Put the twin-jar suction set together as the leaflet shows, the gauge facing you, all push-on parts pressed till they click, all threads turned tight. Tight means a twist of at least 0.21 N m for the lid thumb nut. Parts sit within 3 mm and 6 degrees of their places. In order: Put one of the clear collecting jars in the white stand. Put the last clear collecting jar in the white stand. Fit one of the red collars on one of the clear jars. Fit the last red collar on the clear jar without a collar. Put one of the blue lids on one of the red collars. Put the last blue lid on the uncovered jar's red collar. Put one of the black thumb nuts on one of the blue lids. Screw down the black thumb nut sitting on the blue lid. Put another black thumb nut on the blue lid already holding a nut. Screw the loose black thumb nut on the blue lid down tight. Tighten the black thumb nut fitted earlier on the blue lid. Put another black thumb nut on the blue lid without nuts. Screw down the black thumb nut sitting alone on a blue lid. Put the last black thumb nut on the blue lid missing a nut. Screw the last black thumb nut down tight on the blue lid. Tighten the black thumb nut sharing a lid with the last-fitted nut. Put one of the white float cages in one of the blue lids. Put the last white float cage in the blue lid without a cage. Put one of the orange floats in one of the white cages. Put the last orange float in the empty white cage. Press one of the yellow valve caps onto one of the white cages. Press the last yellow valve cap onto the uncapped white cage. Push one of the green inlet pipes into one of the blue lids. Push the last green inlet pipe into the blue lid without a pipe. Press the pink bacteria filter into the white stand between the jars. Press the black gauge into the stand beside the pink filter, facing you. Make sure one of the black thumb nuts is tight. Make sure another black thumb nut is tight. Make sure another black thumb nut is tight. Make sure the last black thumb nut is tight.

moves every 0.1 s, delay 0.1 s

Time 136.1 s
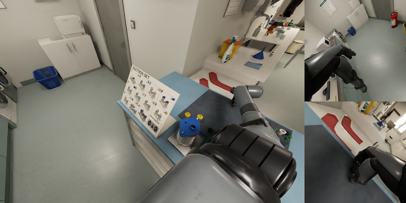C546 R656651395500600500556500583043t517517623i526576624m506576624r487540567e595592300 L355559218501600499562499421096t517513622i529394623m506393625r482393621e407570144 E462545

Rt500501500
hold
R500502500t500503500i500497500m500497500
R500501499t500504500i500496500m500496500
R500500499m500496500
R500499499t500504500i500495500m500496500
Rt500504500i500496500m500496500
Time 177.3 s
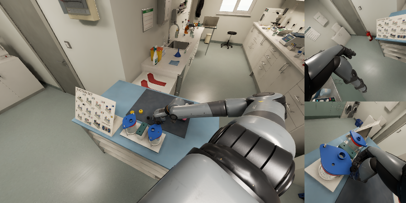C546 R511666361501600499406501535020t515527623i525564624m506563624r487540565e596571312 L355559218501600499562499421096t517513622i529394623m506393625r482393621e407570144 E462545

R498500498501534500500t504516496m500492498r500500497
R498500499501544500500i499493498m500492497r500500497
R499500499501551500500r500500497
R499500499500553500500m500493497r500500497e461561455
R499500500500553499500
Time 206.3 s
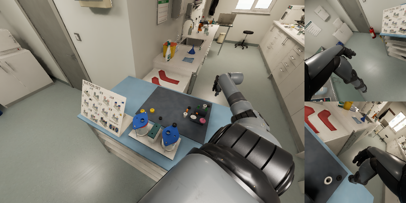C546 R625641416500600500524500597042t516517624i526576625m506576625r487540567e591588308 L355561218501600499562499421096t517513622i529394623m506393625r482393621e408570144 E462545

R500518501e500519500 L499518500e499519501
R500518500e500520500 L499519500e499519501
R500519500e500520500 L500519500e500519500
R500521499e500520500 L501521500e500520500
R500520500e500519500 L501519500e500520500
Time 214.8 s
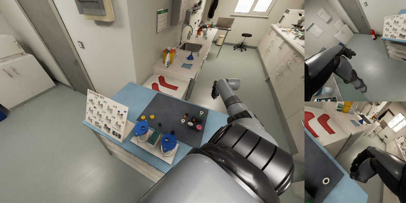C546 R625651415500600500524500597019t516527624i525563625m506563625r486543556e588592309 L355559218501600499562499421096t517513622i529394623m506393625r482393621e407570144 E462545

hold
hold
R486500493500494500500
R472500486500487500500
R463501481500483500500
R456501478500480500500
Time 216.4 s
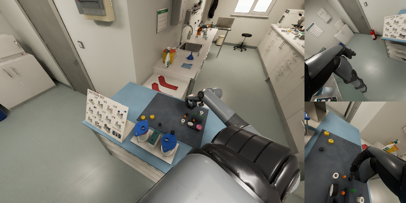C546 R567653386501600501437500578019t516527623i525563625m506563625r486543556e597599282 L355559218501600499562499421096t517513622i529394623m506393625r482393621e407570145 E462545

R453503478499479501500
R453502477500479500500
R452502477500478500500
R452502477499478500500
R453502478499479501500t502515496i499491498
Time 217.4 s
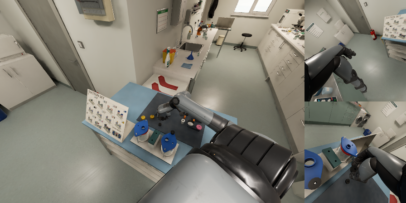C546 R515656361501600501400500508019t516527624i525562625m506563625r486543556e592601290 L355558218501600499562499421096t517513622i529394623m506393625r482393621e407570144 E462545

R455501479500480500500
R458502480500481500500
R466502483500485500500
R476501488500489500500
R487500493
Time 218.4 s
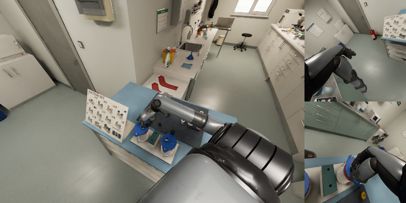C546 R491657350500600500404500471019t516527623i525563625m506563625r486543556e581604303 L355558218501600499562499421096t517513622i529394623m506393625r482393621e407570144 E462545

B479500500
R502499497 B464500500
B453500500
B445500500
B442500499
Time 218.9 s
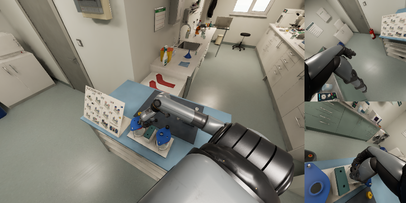C546 R492657350500600500404500471019t516527623i525563625m506563625r486543556e580604305 L355559218501600499562499421096t517513622i529394623m506393625r482393621e406570146 E462545

B444500499
B450500499
B460500500
B473500500
B487500500
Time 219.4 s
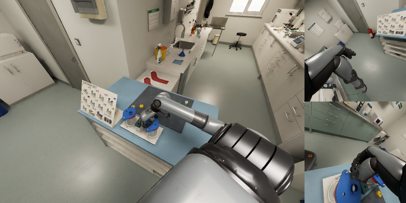C545 R491656350500600500404500471019t516527623i525563625m506563625r486543556e579604305 L355558218500600500562500421096t517513622i529394623m506393625r482393621e405570147 E462545

hold
hold
hold
hold
hold
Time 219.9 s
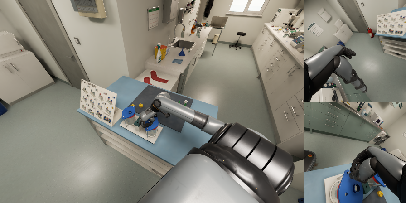C546 R492657350500600500404500471019t516527623i525563625m506563625r486543556e582604302 L355559218501600499562499421096t517513622i529394623m506393625r482393621e408570143 E462545

hold
hold
hold
hold
R499501501
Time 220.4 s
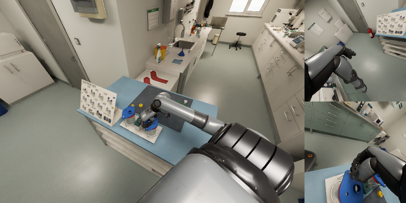C546 R491657350500600500404500471019t516527623i525563625m506563625r486543556e581604303 L355558218501600499562499421096t517513622i529394623m506393625r482393621e407570144 E462545

R499502501
R499503501
R499504501
R499505502
R498505502
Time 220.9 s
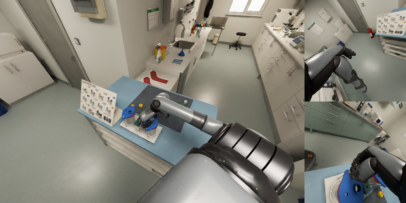C546 R491658351500600500404500471019t516527623i525563625m506563625r486543556e580605304 L355558218501600499562499421096t517513622i529394623m506393625r482393621e407570145 E462545

R499505501
R500505500
R500505500
R500505500
R500505500
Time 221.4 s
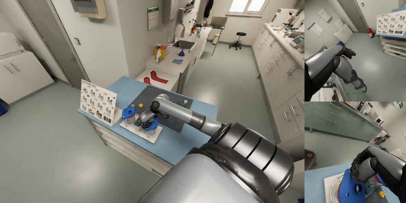C546 R490661351500600500404500471019t516527623i525563625m506563625r486543556e579605304 L355558218501600499562499421096t517513622i529394623m506393625r482393621e407570144 E462545

R500505500
R500505500m500491496
R500505500
R501506500
R500506500
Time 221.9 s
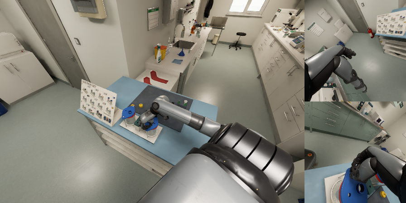C546 R490664351500600500404500471019t516527623i525563625m506562624r486543556e578606303 L355558218501600499562499421096t517513622i529394623m506393625r482393621e407570144 E462545

R500505500
R500505500
R500504501
R500500500
hold
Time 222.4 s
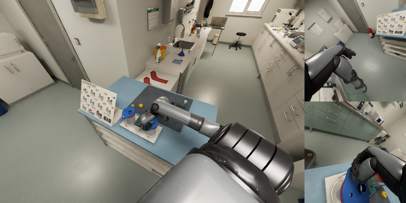C546 R490666351500600500404500471019t516527623i525562625m506562624r486543556e578607303 L355558218501600499562499421096t517513622i529394623m506393625r482393621e407570145 E462545

R500500501
hold
hold
hold
R500501501500506500500
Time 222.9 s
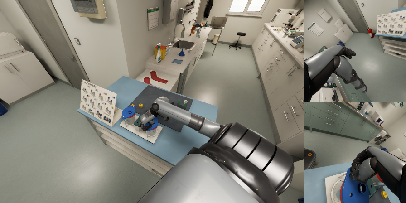C546 R491666351500600500404500471019t516527623i525562625m506562624r486543556e578607303 L355558218501600499562499421096t517513622i529394623m506393625r482393621e407570145 E462545

R501501502500514500500
R501502501500528500500
R501502501500541500500e505516462
R501502501501546500500
R500502501501547500500e483528447
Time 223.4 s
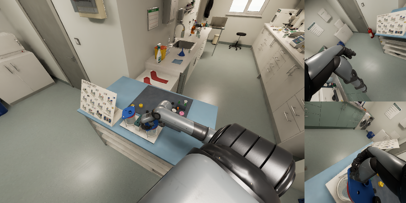C546 R491666351500600499402500519019t517527623i525563625m506562624r486543556e581610293 L355558218501600499562499421096t517513622i529394623m506393625r482393621e407570145 E462545

R500502501500548500500
R500502501500548500500
R500502500500548499500
R500502500500549499500e466512475
R500502500500549499500e482505500
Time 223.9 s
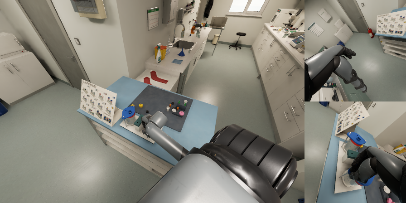C546 R491666352499600499454501589019t516527623i525562625m506563624r486543556e564624266 L355559218501600499562499421096t517513622i529394623m506393625r482393621e407570145 E462545

R500502500500547499500e485504514
R501502500500548499500e480505521
R500501500500549499500e478504528
R500501500500549499500e474502531
R500501501500545499500e468501523
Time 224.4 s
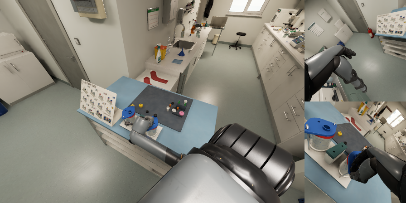C546 R491666352500600500541500591019t516527623i525562625m506563624r486543556e553626273 L355558218500600499562499421096t517513622i529394623m506393625r482393621e407570145 E462545

R500501500500528499500
hold
hold
R500500500500498500500t503513497i500494498m500494497
R500499500500493500500t501504499i500498499m500498499
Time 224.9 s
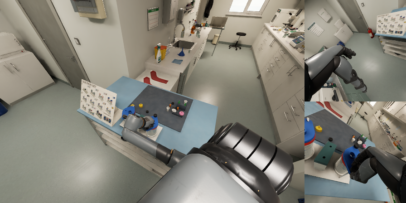C546 R491666352500600500569500572019t516527623i525562625m506563624r486543556e544627279 L355559218501600499562499421096t517513622i529394623m506393625r482393621e407570145 E462545

R500499500499476500500t500499500i500501500m500501500
R500500500499458500500t499499500i500501500m500501500e549492504
R500500500500449500500t499499500i500502500m500502500
R501500499500447501500t499498500i500502500m500502500
R501500499499448501500t500495500i501506500m500506500r500499502e556471517
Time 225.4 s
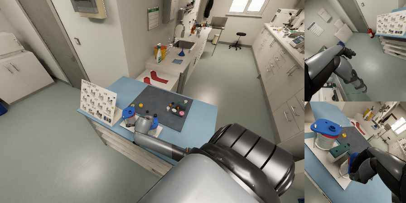C546 R491666352501600500512500599024t515524623i525565625m506565624r486543556e562623280 L355558218501600499562499421096t517513622i529394623m506393625r482393621e407570145 E462545

R501500500500448501500t501496500i501507500r500499505
R500500500500448501500t501499500i500505500m500504500r500499505
R500499500499448501500m500502500r500499505
R500499500499449500500t501502500r500499505
R500499501499450501500r500499504
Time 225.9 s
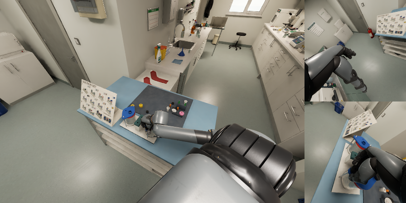C546 R491666351501600500424501565033t516522623i526571625m506570624r487541563e587604295 L355559218501600499562499421096t517513622i529394623m506393625r482393621e407570145 E462545

R501499502499455501500r500499503
R503499504499462500500
R503499504499465500500
R501498503500465500500
R499498500499464500500
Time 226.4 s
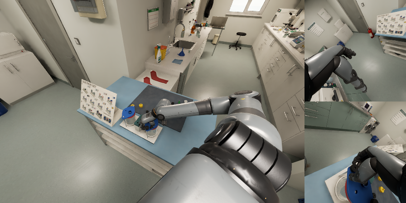C546 R491666351501600501400501492032t517523623i526571625m506571624r487540566e586576320 L355559218500600499562499421096t517513622i529394623m506393625r482393621e407570144 E462545

R499498499498467500500
R499498500499481501500
R499499501499494500500
hold
hold
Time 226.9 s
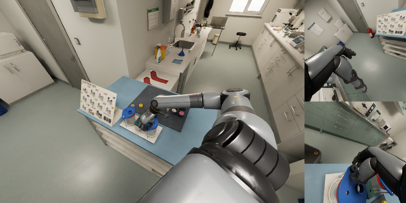C546 R491666351500600500410500456032t517523623i526571625m506571624r487540566e580577325 L355559218501600499562499421096t517513622i529394623m506393625r482393621e407570144 E462545

R500499499t500504500i500495499m500497500
R500499499500501500500t500505500i499494499m500495500
R500500499500502501500
R500500500500506500500t500504500i500496500m500495500
R500500500500518500500t500499500i500502500m500495500
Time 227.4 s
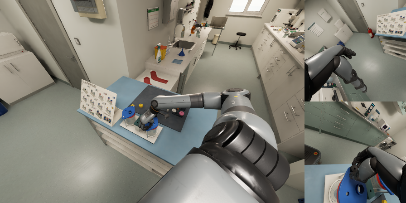C546 R491666351500600500409500459023t517527624i525566624m506566624r487540566e580577325 L355559218501600499562499421096t517513622i529394623m506393625r482393621e407570144 E462545

R501501500500531500500
R501501500500536500500t500501500i500499500m500500499e518498486
R500500498500535500500t501508499i500495500m500497499r500500499
R499500497500534501500t501514497i499492499m500495498r500500497e517527471
R498500498501537501500t501516496i499491498m500493498
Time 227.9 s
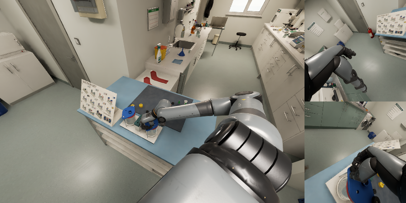C546 R491666351501600499401501514021t516528624i525566625m506564624r487540566e587576320 L355559218501600499562499421096t517513622i529394623m506393625r482393621e407570144 E462545

R499500499501544500500t503515496i499493498r500500497
R499500500501550500500t504517495i499492498m500493497r500500497
R499500500501553500500
R499500500501553500500r500500497
R499500501501553499500t503516496r500500497e458546465
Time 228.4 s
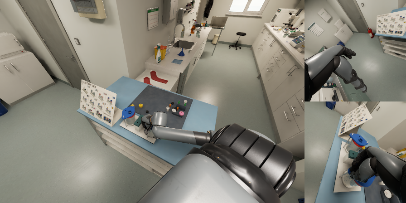C546 R490666351500600499448501585018t516529623i525565625m506563624r487540561e586605295 L355559218501600499562499421096t517513622i529394623m506393625r482393621e407570145 E462545

R499500501501552499500
R499500501501553499500
R499500501500553499500r500501498e441524488
R499499501500553499500
R499499501500545499500
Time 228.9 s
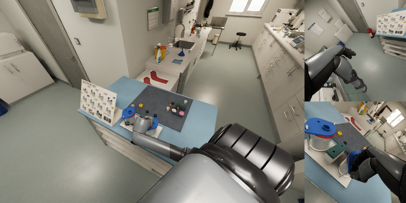C546 R491666351499600499542501591019t516528624i525565625m506562624r487541558e560624281 L355559218500600499562499421096t517513622i529394623m506393625r482393621e407570145 E462545

R499499500500526499500t504517495r500502499
hold
hold
hold
R500500501500498499500t503511497i500495498m500495498
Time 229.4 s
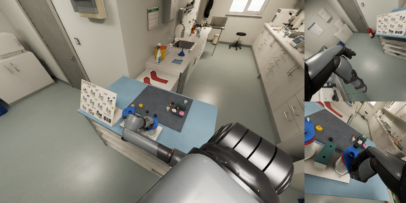C546 R491666351500600500569500572019t516529624i525565625m506563624r486543556e545627280 L355559218501600499562499421096t517513622i529394623m506393625r482393621e407570144 E462545

R500500501500493499500t500502500i500499500m500499500
R500500501500476500500t500499500i500501500m500501500e529496504
R500500502500458500500t499499500i500501500m500502500
R500500501500449500500t500499500i500502500m500502500
R501501500499447500500t500499500i500503500m500502500e559477512
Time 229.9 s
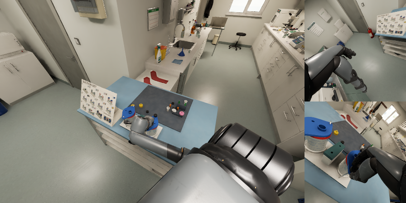C546 R491665352501600500531500595023t516526624i525566625m506565624r486543556e557625281 L355559218501600499562499421096t517513622i529394623m506393625r482393621e407570145 E462545

R501501499499448500500t500496499i500505500m500505500r500499503
R501500499500447500500m500505500r500499505e552463524
R501500500499447501500i500502500m500504500r500499505
R501500499499447501500t501499500r500499505
R500499500499448501500t501500500r500499505
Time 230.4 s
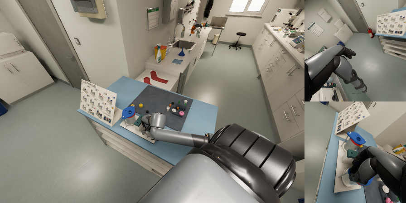C546 R491666351501600500438501578032t516522623i526571625m506570624r487542561e584608292 L355558218501600499562499421096t517513622i529394623m506393625r482393621e407570145 E462545

R500499500499451501500r500499504
R501499501499456500500t500501500r500499503
R502499502499462500500
R503499503499466500500
R502499502500466500500
